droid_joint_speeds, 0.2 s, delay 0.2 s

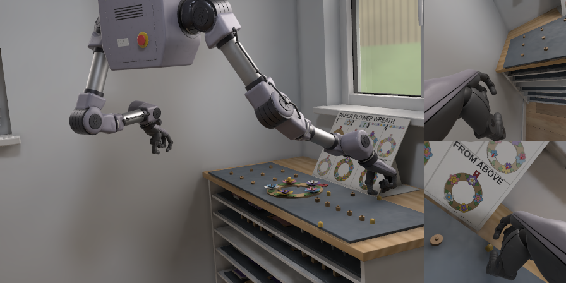R joints 6 29 55 15 -30 25, 440 -584 29, 0 0 -100, 86 -51 0, 12, tips 16 27 108, 23 65 109, 5 44 74, -11 40 66, -27 37 59. L joints -31 1 125 -5 -57 11, 305 290 148, 0 0 -100, -99 -14 0, 23, tips 15 -20 108, 23 -73 109, 5 -43 74, -11 -40 66, -27 -37 59. Torso joints 654. Base. Camera -1202 -1167 519, 78 61 -16, 61 -79 -7

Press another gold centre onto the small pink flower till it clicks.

[0.04, -0.03, -0.11, 0.00, 0.08, -0.04, 0.87, 0.000, 0.000, 0.000, 0.000, 0.000, 0.000, 0.000, 0.000, 0.000, 0.000, 0.000, 0.000, 0.000, 0.000, 0.000, 0.00, 0.01, 0.00, 0.00, 0.00, 0.00, 0.76, 0.000, 0.000, 0.000, 0.000, 0.000, 0.000, 0.000, 0.000, 0.000, 0.000, 0.000, 0.000, 0.000, 0.000, 0.000, 0.000, 0.000, 0.000, 0.00]
